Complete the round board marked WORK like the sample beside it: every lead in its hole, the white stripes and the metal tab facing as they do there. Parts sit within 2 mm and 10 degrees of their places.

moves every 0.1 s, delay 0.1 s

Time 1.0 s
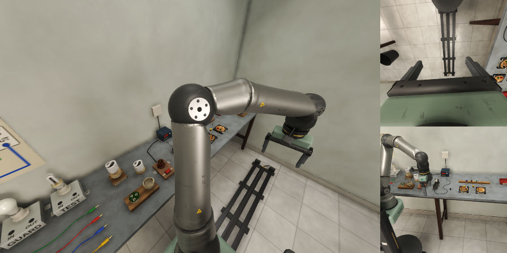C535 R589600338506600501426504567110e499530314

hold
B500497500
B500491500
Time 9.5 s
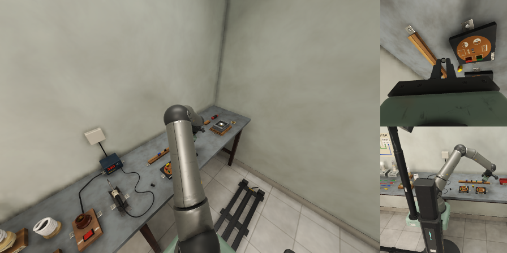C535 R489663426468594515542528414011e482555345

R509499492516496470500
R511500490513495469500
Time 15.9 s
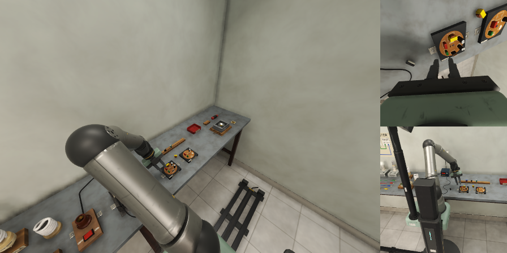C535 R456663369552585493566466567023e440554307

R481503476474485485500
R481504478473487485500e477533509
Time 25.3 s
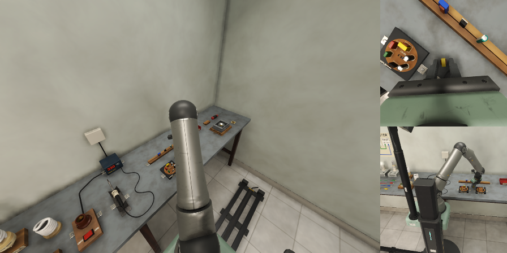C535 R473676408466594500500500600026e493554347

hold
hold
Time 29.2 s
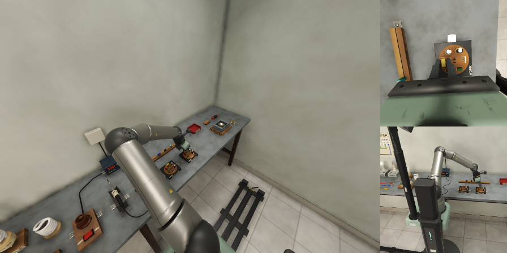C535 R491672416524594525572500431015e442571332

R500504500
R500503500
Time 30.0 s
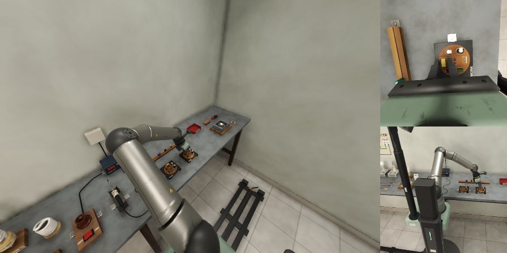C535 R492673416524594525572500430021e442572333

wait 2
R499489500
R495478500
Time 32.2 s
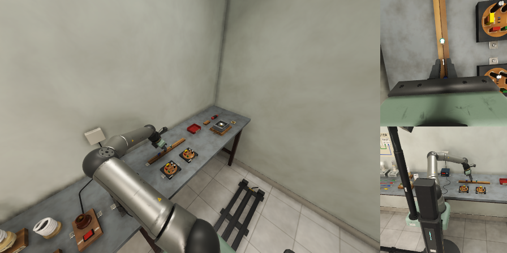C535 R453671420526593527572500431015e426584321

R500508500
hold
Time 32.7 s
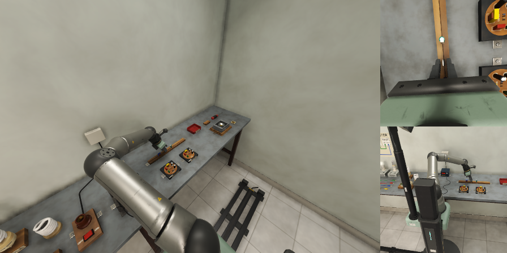C535 R453673420526593527572500431015e426585321

hold
hold
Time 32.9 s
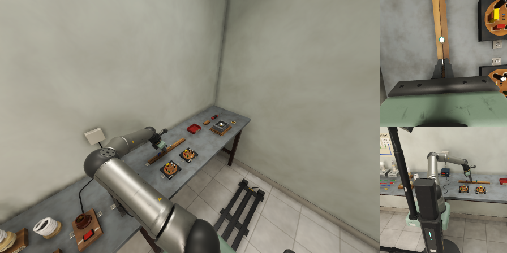C535 R453673420526593527572500431004e426585321

hold
hold
hold
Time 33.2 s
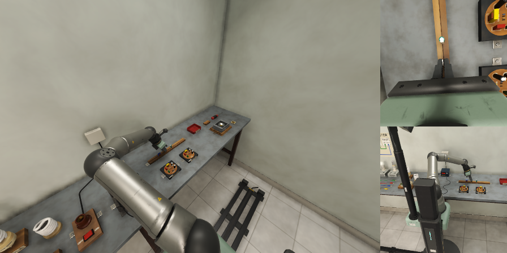C535 R453673420526593527572500431004e426585321

R501490499500497500500
R504480499500492500500
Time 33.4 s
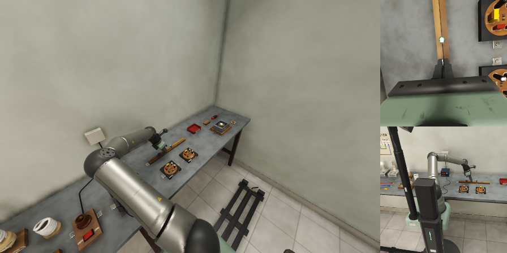C535 R453672420525593527573500432004e427583321

R510480497500483499500
R515486496500474498500e518464496
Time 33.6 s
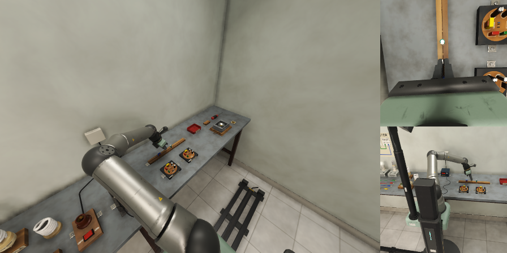C535 R455667420522593530581500442004e429577320

R518490495500468497500e527459500
R520493495499464495500e537456506
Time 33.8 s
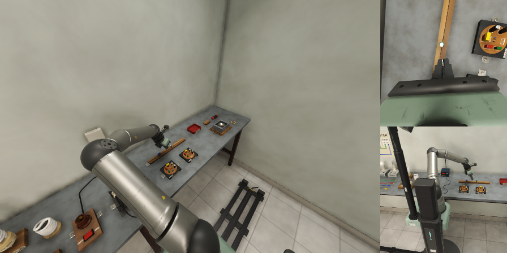C535 R459665419516592535593498463004e435568320

R521496495499463494500e544458510
R521497494499463494500e548462513
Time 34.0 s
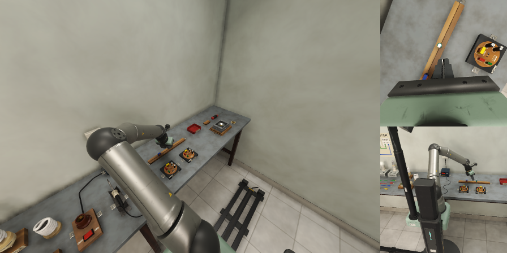C535 R463664418510592538599493490004e445558322

R521498494498462493500
R520498494498462492500
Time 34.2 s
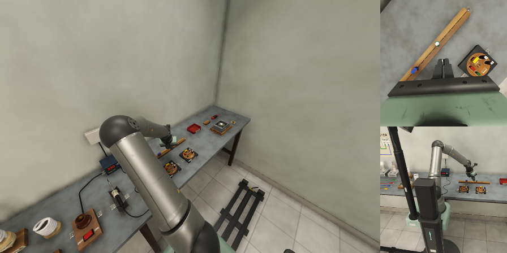C535 R468663416504592539597488519004e456551325

R520499494498463492500
R521499494497463492500
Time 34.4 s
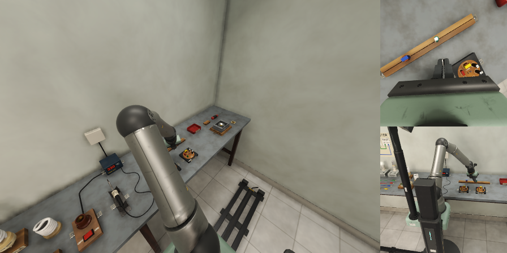C535 R472663415498592538587483546004e467546327

R521500495496463493500
R520500495496463494500
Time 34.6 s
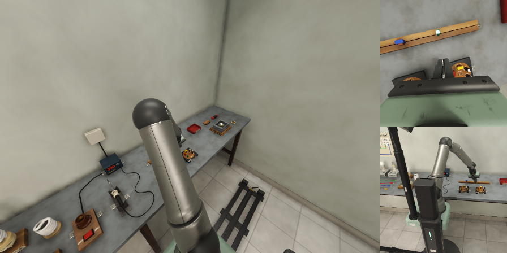C535 R477663413493594534570480569004e477543330

R520500495495463494500
R520500494495463495500e527500510
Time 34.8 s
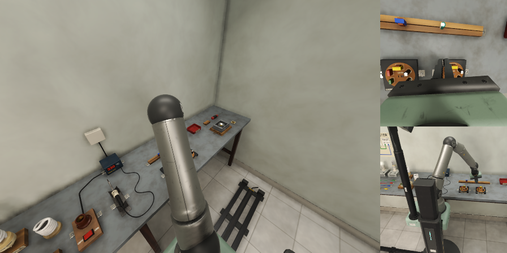C535 R482663412488595528546480586004e485542332

R520500494494463497500
R520501495493463498500
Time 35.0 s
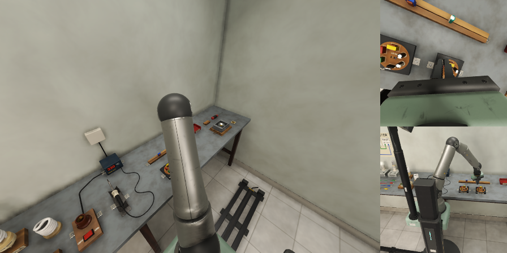C535 R486663411484597520520483597004e491543335

R520502496493463499500
R519502495492463501500
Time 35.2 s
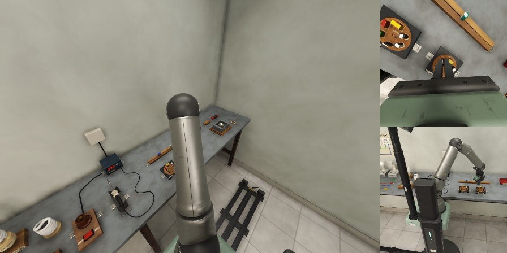C535 R490663410480598510491488599004e496545338

R519502495491464503500
R519504495491465505500
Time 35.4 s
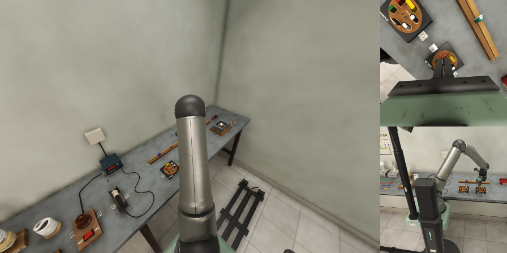C535 R495664409478597497464495593004e501548342

R517506495491468506500
R514507496492473507500
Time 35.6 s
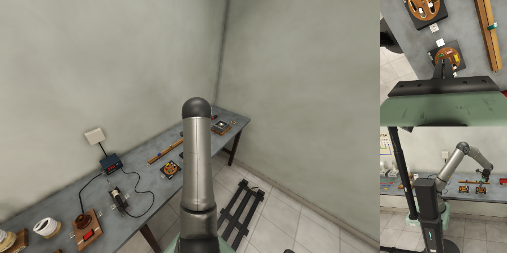C535 R499665407475596484442499582004e506552346

R509511498494482505500
R505514498497490503500
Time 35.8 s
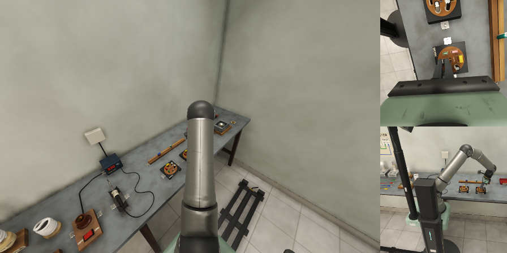C535 R501667407474594476431499572004e509557350

R502510499499495502500
hold
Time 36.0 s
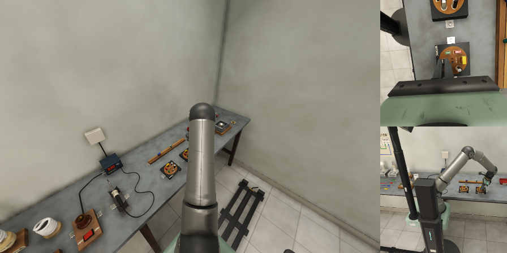C535 R501669407474593474428499569004e510559351

hold
hold
hold
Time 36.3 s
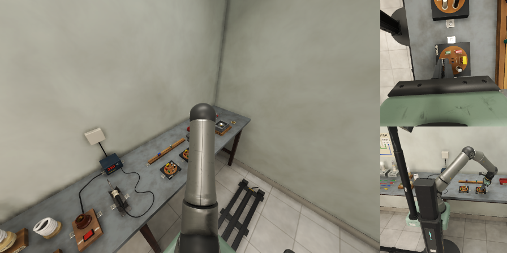C535 R501670407474593474428499569004e510559352

R500503500
R500505499
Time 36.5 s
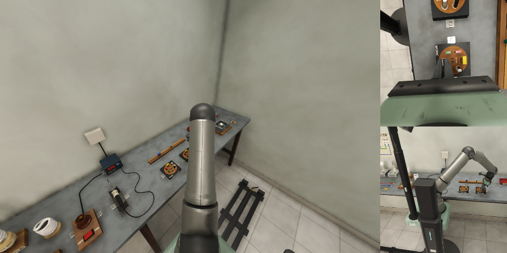C535 R501670407474593474428499569004e510559352

R500506499
R500505500
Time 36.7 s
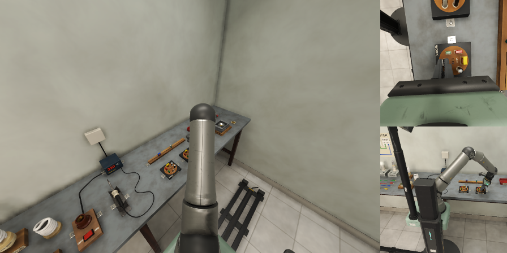C535 R501671407474593474428499569004e510559352

R500504500e495503502
R500504500e495503502
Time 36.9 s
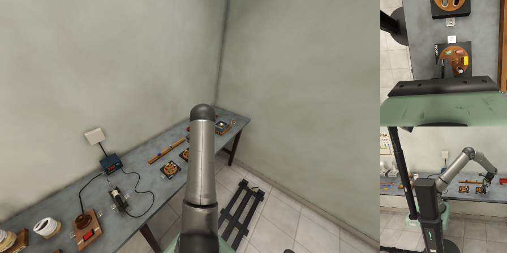C535 R501672407473593474428499569004e509560353

Re499502501
R500501500
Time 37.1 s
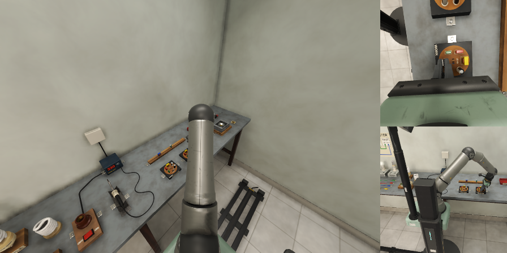C535 R501672407474593474428499569004e509560353

hold
hold
R500501500500500500510
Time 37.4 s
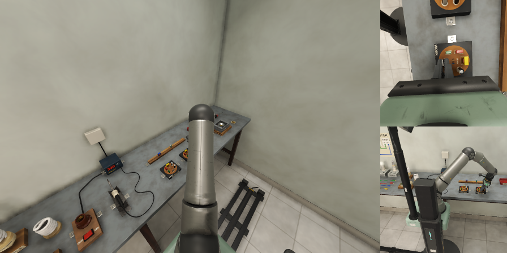C535 R501672407473593474428499569004e509560353

R500501500500500500508
hold
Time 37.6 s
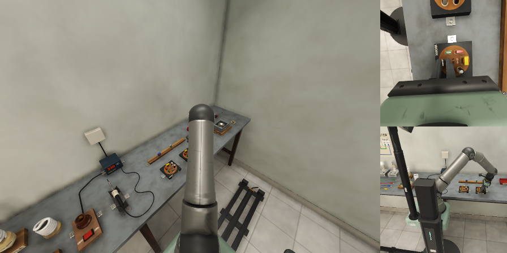C535 R501673407473593474428499569012e509560353

hold
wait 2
R500489500
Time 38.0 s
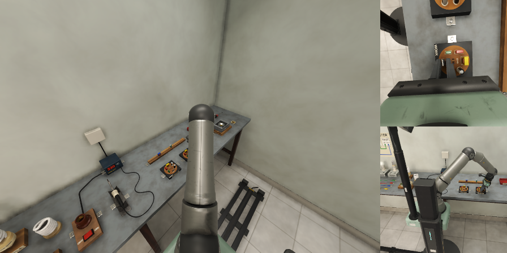C535 R501673407473593474428499569012e509560353

R500476499501500499500
R500464496507501497500
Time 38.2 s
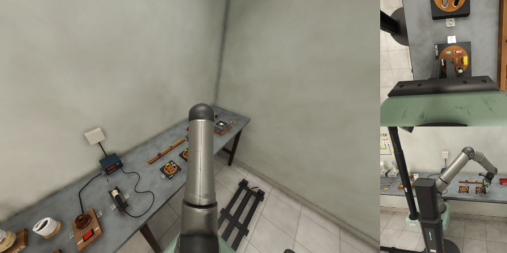C535 R501667406474593474428499569012e509557350

R500458493513501494500
R500459489519501491500
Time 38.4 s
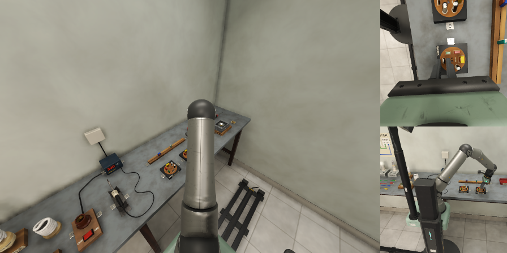C535 R502658405478596484428495569012e507548342

R500466488523502490500
R500476489520502492500
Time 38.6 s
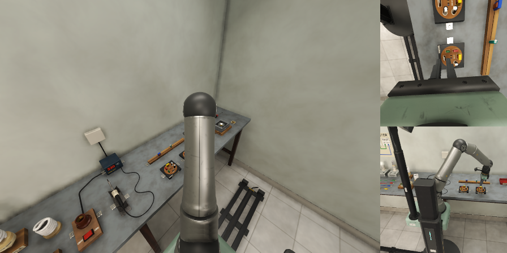C535 R501650402486599502429488569012e504538329

R501484493513501495500
R500493498506500497500
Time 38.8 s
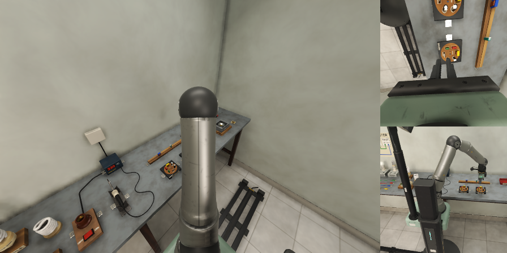C535 R502647401490599512429484568012e503534322

hold
hold
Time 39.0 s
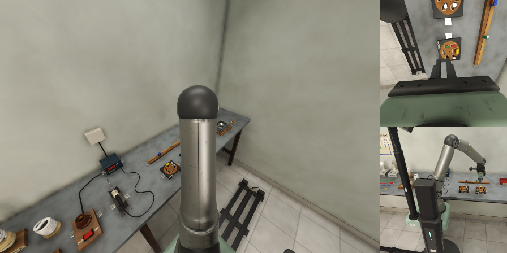C535 R501646400491599514428484568012e503533321

R500500500500500500500
hold
R500500500500500500540
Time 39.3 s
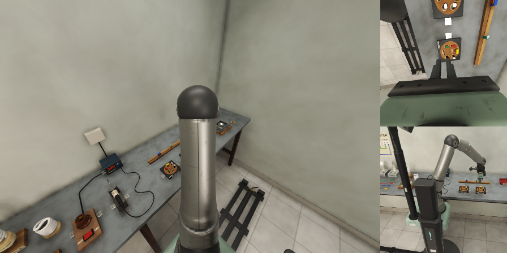C535 R501646400491599514428484568012e503533321

R500500500500500500540
R500500500500500500540
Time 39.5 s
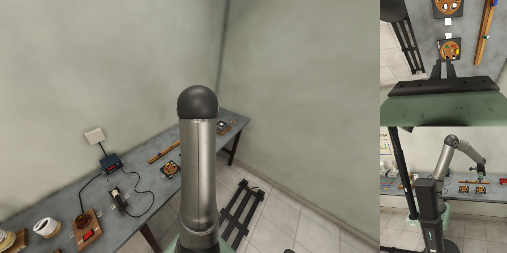C535 R501646400491599514428484568031e503533320

R500500500500500500533
hold
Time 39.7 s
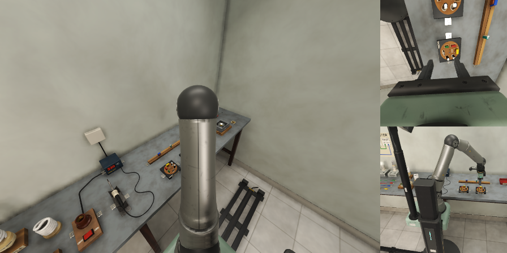C535 R501646400491599514428484568068e503533321

hold
hold
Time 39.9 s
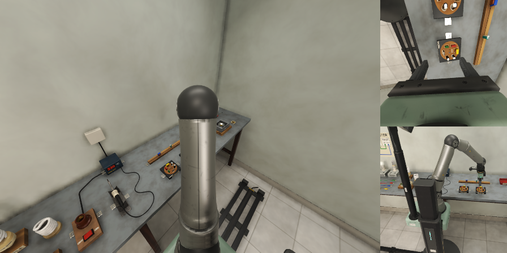C535 R502646400491599514428484568080e503533321

hold
hold
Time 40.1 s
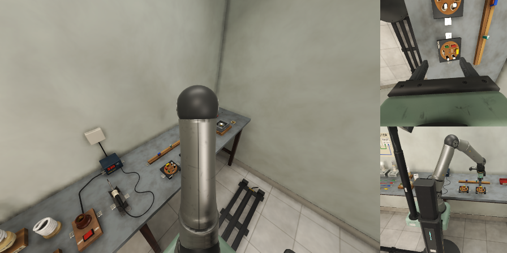C535 R502646400491599514428484568080e503533320

hold
hold
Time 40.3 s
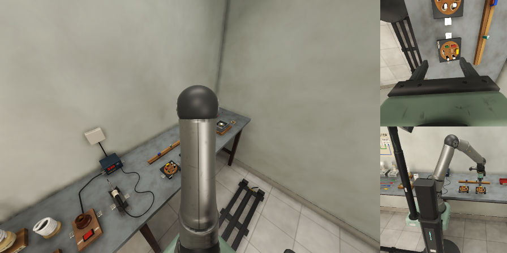C535 R502646400491599514428484568080e503533321

hold
hold
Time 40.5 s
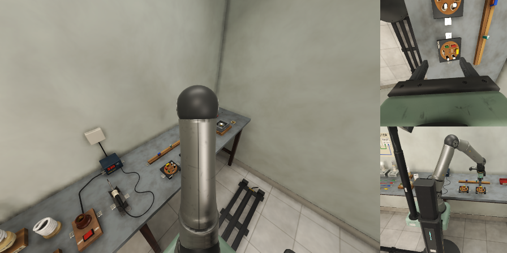C535 R502646400491599514428484568080e503533321

done
